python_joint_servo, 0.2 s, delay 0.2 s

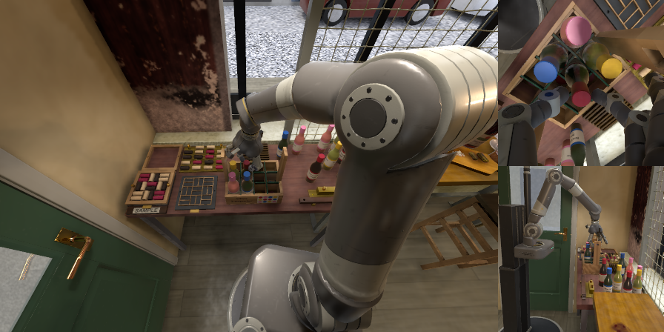R joints -14 15 20 115 -18 52 -31, 474 266 1057, 7 9 -99, 60 79 11, 32, tips 0 -30 175, 30 98 175, 0 26 178, -30 106 171. Torso joints 803. Base. Camera 13 170 1664, 59 11 -80, 18 -98 0
arm.servo_j([-0.249, 0.269, 0.341, 2.008, -0.314, 0.908, -0.533])
arm.gripper.move(0.032)
arm.move_thumb(0.000, -0.030, 0.175)
arm.move_index(0.030, 0.098, 0.175)
arm.move_middle(0.000, 0.026, 0.178)
arm.move_ring(-0.030, 0.106, 0.171)
torso.move(0.803)
base.move(0.000, 0.000, 0.000)

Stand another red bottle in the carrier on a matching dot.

arm.servo_j([-0.247, 0.257, 0.342, 2.005, -0.314, 0.924, -0.540])
arm.gripper.move(0.043)
arm.move_thumb(0.000, -0.035, 0.175)
arm.move_index(0.030, 0.121, 0.160)
arm.move_middle(0.000, 0.033, 0.177)
arm.move_ring(-0.030, 0.123, 0.158)
